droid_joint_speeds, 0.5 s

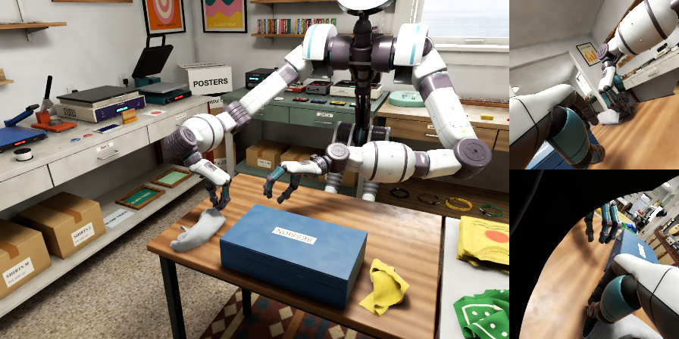R joints 71 35 -32 66 84 -92 -79, 790 -301 847, 0 0 -100, -4 100 0, 0, tips 19 47 154, 26 64 155, 6 62 154. L joints 66 32 -71 109 -10 -36 63, 712 -123 885, 51 -39 -77, -61 48 -64, 40, tips 21 -28 153, 30 -88 155, 6 -88 154. Torso joints 475. Base. Camera 1655 294 1456, -80 -42 -42, -45 89 -2

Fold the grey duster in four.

[0.00, 0.01, 0.01, 0.03, 0.00, 0.00, 0.03, 1.00, 0.000, 0.000, 0.000, 0.000, 0.000, 0.000, 0.000, 0.000, 0.000, 0.01, 0.02, -0.01, 0.01, 0.02, 0.02, 0.00, 0.66, 0.000, 0.000, 0.000, 0.000, 0.000, 0.000, 0.000, 0.000, 0.000, 0.000, 0.000, 0.000, 0.000]
